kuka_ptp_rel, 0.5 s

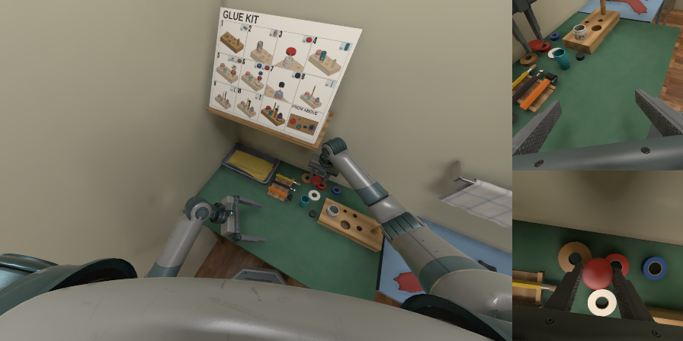R joints 34 26 -40 86 35 -94 56, 633 -252 52, 10 -4 -99, -39 -92 0, 51. L joints -10 14 -17 128 50 -82 -49, 364 14 119, 15 -75 -65, -98 -19 0, 127. Torso joints 855. Base. Head 6 54. Camera 127 7 800, 58 6 -81, 10 -100 0

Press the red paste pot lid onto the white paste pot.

R: PTP_REL {A1 -4.33, A2 7.39, A3 2.51, A4 13.60, A5 4.07, A6 -4.86, A7 3.77}
R: GRIP(42.6)
L: PTP_REL {A1 0.06, A2 -0.01, A3 0.00, A4 0.03, A5 0.01, A6 -0.07, A7 0.07}
